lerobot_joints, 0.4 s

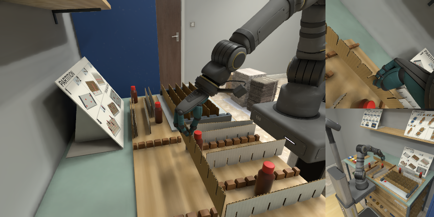R joints -33 17 -19 109 -7 19 20, 531 124 130, 0 2 -100, 100 3 0, 0, tips 13 33 104, 18 44 104, 3 44 103. Torso joints 584. Base. Camera 662 514 402, -15 -89 -44, -98 19 -5
{"j1.pos": -32.6, "j2.pos": 16.8, "j3.pos": -19.0, "j4.pos": 108.8, "j5.pos": -6.6, "j6.pos": 19.1, "j7.pos": 20.1, "grip.pos": 0, "thumb_x.pos": 12.8, "thumb_y.pos": 33.2, "thumb_z.pos": 104.1, "index_x.pos": 17.6, "index_y.pos": 44.1, "index_z.pos": 103.8, "middle_x.pos": 2.7, "middle_y.pos": 43.9, "middle_z.pos": 103.4, "t1.pos": 583.6, "forward.pos": 0.0, "left.pos": 0.0, "turn_left.pos": 0.0}

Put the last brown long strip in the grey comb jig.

{"j1.pos": -25.9, "j2.pos": 1.8, "j3.pos": -20.0, "j4.pos": 118.1, "j5.pos": -2.4, "j6.pos": 23.3, "j7.pos": 6.4, "grip.pos": 0, "thumb_x.pos": 13.3, "thumb_y.pos": 45.3, "thumb_z.pos": 99.5, "index_x.pos": 17.0, "index_y.pos": 36.4, "index_z.pos": 100.5, "middle_x.pos": 3.8, "middle_y.pos": 39.8, "middle_z.pos": 101.7, "t1.pos": 583.6, "forward.pos": 0.1, "left.pos": 0.1, "turn_left.pos": 0.0}
